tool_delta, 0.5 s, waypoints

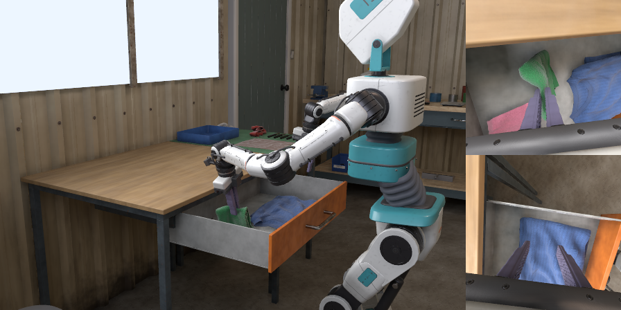R 305 490 1964, -15 98 10, 84 18 -51, 60. L 8 573 1624, 18 94 29, 50 -34 80, 9. Base. Camera 1303, 0 22 98, 100 0 0

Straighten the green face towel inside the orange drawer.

R500500500 L502427516506499500497 B500500500
